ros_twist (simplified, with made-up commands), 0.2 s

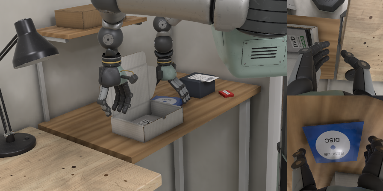R 255 -607 23, -1 0 -100, -92 40 1, 126, tips 0 -89 137, 23 88 138, 0 88 138, -23 87 139. L 433 -193 140, 4 -2 -100, 65 76 1, 30, tips 0 24 145, 23 -23 146, 0 -24 147, -23 -23 147. Base. Camera 300 1105 616, 3 -95 -32, -100 -1 -6

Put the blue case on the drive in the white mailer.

right_twist: {linear: {x: -0.001, y: 0.000, z: -0.051}, angular: {x: 0.00, y: 0.00, z: 0.00}}
right_gripper: {position: 0.126}
right_thumb: {thumb_x: 0.000, thumb_y: 0.000, thumb_z: 0.000}
right_index: {index_x: 0.000, index_y: 0.000, index_z: 0.000}
right_middle: {middle_x: 0.000, middle_y: 0.000, middle_z: 0.000}
right_ring: {ring_x: 0.000, ring_y: 0.000, ring_z: 0.000}
left_twist: {linear: {x: 0.000, y: 0.000, z: 0.000}, angular: {x: 0.00, y: 0.00, z: 0.00}}
left_gripper: {position: 0.030}
left_thumb: {thumb_x: 0.000, thumb_y: 0.000, thumb_z: 0.000}
left_index: {index_x: 0.000, index_y: 0.000, index_z: 0.000}
left_middle: {middle_x: 0.000, middle_y: 0.000, middle_z: 0.000}
left_ring: {ring_x: 0.000, ring_y: 0.000, ring_z: 0.000}
cmd_vel: {linear: {x: 0.000, y: 0.000}, angular: {z: 0.00}}
